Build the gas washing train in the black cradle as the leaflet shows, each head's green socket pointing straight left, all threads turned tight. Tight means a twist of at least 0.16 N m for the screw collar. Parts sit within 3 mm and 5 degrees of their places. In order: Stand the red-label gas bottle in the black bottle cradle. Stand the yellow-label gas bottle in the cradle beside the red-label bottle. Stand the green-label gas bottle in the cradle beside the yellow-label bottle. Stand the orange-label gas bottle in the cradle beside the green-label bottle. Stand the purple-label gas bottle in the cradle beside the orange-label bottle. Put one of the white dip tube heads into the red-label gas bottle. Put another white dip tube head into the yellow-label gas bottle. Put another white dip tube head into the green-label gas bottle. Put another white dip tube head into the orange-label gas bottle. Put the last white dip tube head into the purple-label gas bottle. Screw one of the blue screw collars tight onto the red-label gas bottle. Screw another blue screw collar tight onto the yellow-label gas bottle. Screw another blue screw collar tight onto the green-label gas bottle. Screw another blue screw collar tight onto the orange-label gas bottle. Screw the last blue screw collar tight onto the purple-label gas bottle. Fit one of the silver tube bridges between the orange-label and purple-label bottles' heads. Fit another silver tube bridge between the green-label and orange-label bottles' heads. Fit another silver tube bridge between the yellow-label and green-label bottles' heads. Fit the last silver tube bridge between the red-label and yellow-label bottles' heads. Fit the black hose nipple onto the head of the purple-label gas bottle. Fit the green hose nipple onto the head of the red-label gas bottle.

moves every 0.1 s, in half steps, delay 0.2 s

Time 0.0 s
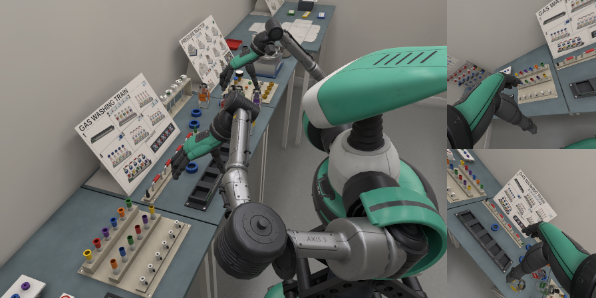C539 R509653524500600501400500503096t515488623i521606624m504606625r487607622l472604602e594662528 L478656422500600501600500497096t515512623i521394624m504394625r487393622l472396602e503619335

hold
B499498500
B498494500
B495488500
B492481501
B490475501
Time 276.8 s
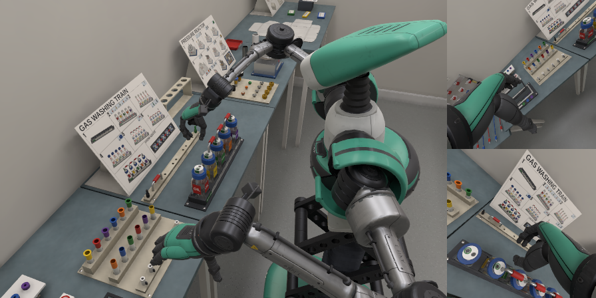C539 R465685491506600501406505535027t515525624i524568626m506568625r490540566l478539560e539625546 L476656351500600500586500449096t515512623i521394624m504394625r487393622l472396602e568644314

R409550473499500506500
R409550473499502506500
R410554477498502507500
R430568482
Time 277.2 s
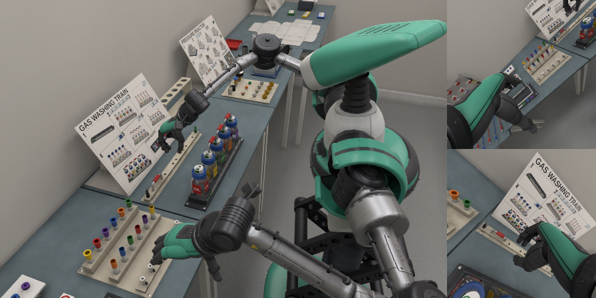C539 R447694486504600501406503535028t515525624i524568626m506568625r490540566l478539560e528630534 L476656351500600500586500449096t515512623i521394624m504394625r487393622l472396602e568644314

R456584488499500504500
R482582494e486538475
R494562499501500504500
R500534500
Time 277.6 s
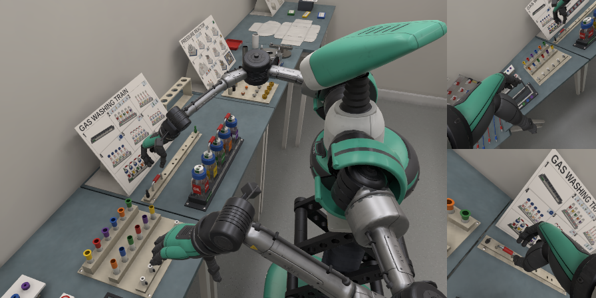C539 R434709482502600500406502535028t515525624i524568626m506568625r490540566l478539560e522640525 L476656351500600500586500449096t515512623i521394624m504394625r487393622l472396602e568644314

hold
hold
R500500502
hold
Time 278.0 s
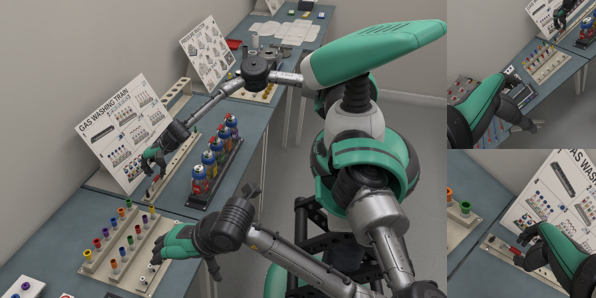C539 R434715482500600500406500535028t515525624i524568626m506568625r490540566l478539560e521641525 L476656351500600500586500449096t515512623i521394624m504394625r487393622l472396602e568644314

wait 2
R498518500i500499500
R496534501498502500500t501504499i500497499m500498499r500500499l501500499
R498530500t500502500i500497500m500498500r500500501l501500500
R500512500t500504500i500495500m500495500r500500501
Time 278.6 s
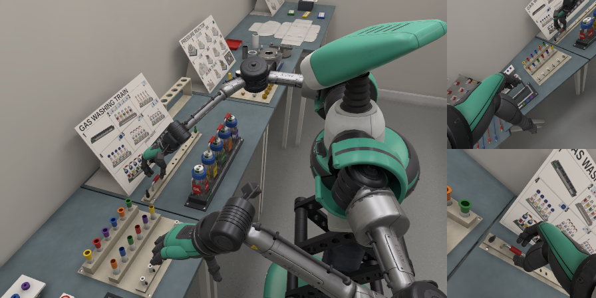C539 R433718482500600500407500536026t515526624i524567625m506568625r490540566l478539560e521643524 L476656351500600500586500449096t515512623i521394624m504394625r487393622l472396602e568644314

Rr500500501
Rt500503500i500495500m500495500
Rt500503500i500495500m500495500
Rt500503500i500495500m500495500
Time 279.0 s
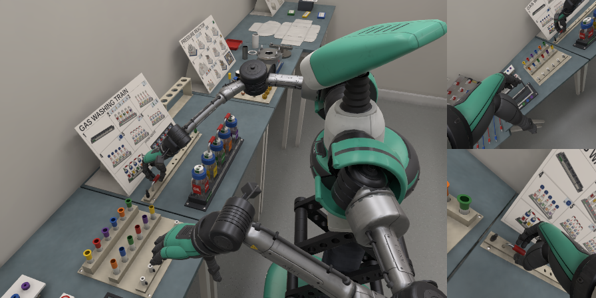C539 R433720482500600499407500536017t515530624i524562625m506563625r490540566l479539560e521644524 L476656351500600500586500449096t515512623i521394624m504394625r487393622l472396602e568644314

Rt500503500i500495500m500495500
Rt500499500i500494500m500495500
Rt500501499i500499499m500499499
Rt501507498i499498498m500499498r500500498l500500498
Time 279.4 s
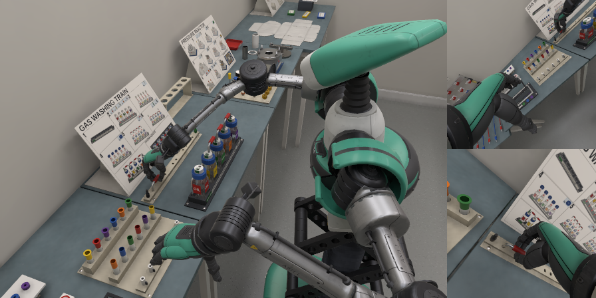C539 R433720482500600499407500536011t515531624i524557626m506557626r490540566l479539560e521644524 L476656351500600500586500449096t515512623i521394624m504394625r487393622l472396602e568644314

Rt501510498r500500497
Rt501508498l500500497
Ri500497499m500497499r500500497
Rt500505499r500500497l501500497
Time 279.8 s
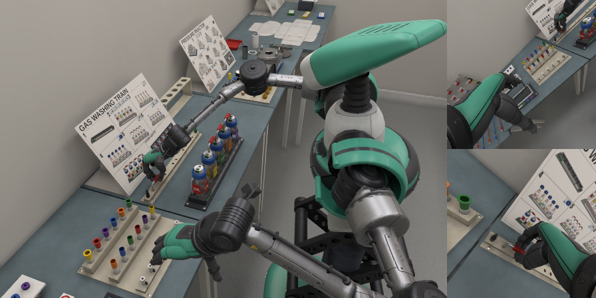C539 R433720482500600499407500536010t515533624i524558625m506558625r490540564l479539558e521644524 L476656351500600500586500449096t515512623i521394624m504394625r487393622l472396602e568644314

Rr500500497
Ri499496499r500500497l501501498
Rr500500497l500501498
R500488500
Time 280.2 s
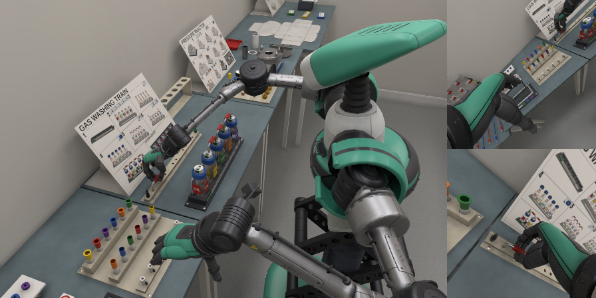C539 R433720482500600499407500536010t515532624i524557625m506558625r490540561l479540555e521644524 L476656351500600500586500449096t515512623i521394624m504394625r487393622l472396602e568644314

R500468500
R514446499t501506498i499497499r500501499l500501499
R540432494e516456533
R566426490e525444543
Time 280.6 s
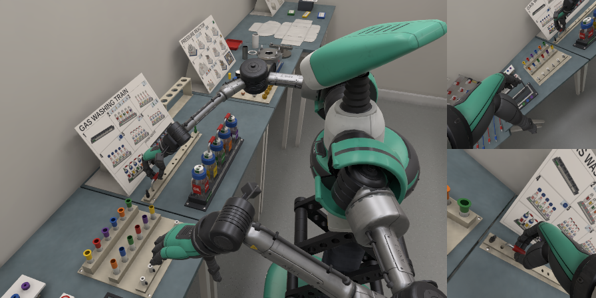C539 R434715482500600499407500536010t515532624i524557625m506558625r490540559l479541553e522642525 L476656351500600500586500449096t515512623i521394624m504394625r487393622l472396602e568644314

R582424488r500501499
R587426487
R589426486
R589426484501498498500e536454536
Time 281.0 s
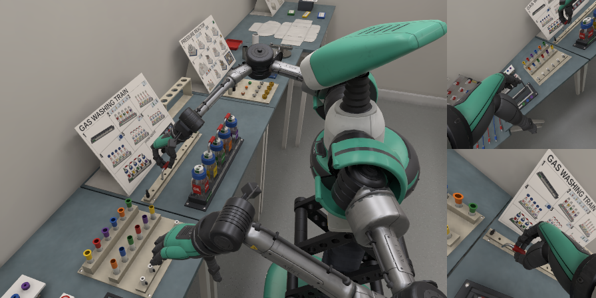C539 R449700480499600499407499536010t515532624i523557625m506558625r490542558l478541552e528632535 L476656351500600500586500449096t515512623i521394624m504394625r487393622l472396602e568644314

R591426486e534454531
R589426484e533460525
R587428485e532462521
R571452489
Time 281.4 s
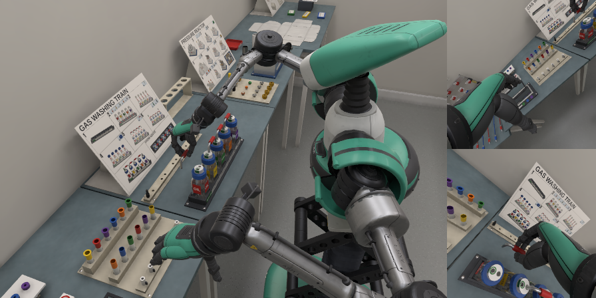C539 R466685477499600500407499536010t515532624i523557625m506558625r490542557l478541552e535623541 L476656351500600500586500449096t515512623i521394624m504394625r487393622l472396602e568644314

R544492493
R518518498
hold
hold
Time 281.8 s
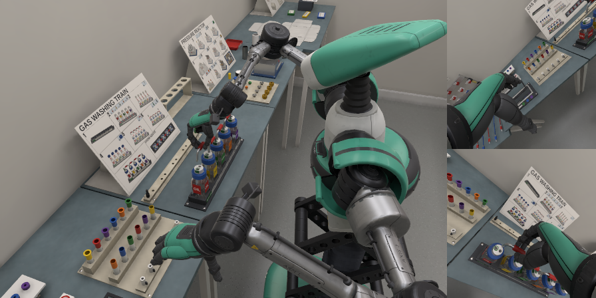C539 R476681476500600500407500536010t515532624i523557625m506558625r490542557l478541552e538621543 L476656351500600500586500449096t515512623i521394624m504394625r487393622l472396602e568644314

hold
hold
hold
hold
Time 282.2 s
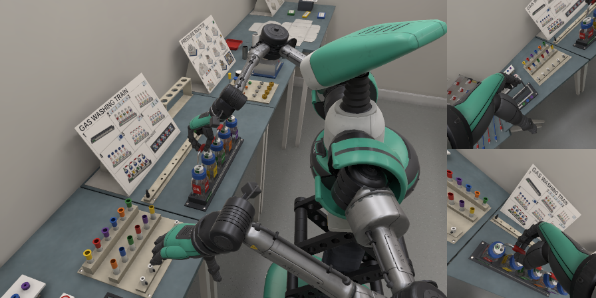C539 R476681476500600500407500535010t515532624i523557625m506558625r490542557l478541552e538621543 L476656351500600500586500449096t515512623i521394624m504394625r487393622l472396602e568644314

R500502500
R500504502499498496500
R501508504497498495500
R500510508496498493500
R500510508496498493500
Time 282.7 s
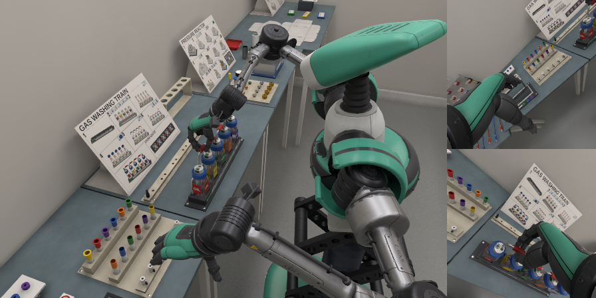C539 R476682476502600499406502535010t515532624i523557625m506558625r490542557l478541552e538622544 L476656351500600500586500449096t515512623i521394624m504394625r487393622l472396602e568644314

R499508506498496492500t500507499m500498500r499501500
R499508502
R500508502500500498500
R502506500
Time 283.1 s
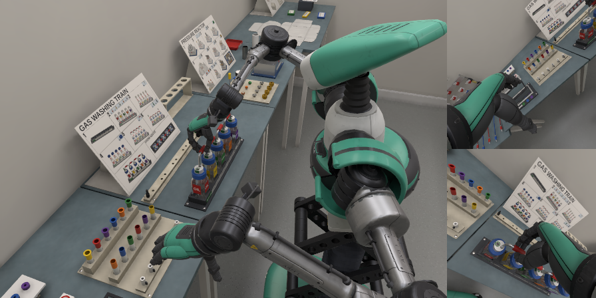C539 R476684477507600498406507533010t515532624i523557625m506558625r490542558l478541552e538623545 L476656351500600500586500449096t515512623i521394624m504394625r487393622l472396602e568644314

R502504500
R500504500
hold
R500502500
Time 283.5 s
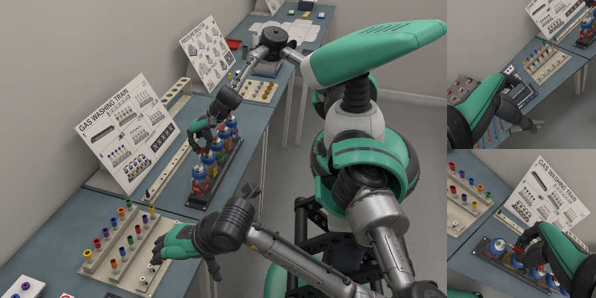C539 R477685477507600497406507533010t515533624i523558625m506558626r490542558l478541552e538624545 L476656351500600500586500449096t515512623i521394624m504394625r487393622l472396602e568644314

R500502500
hold
R500502500
R500504500
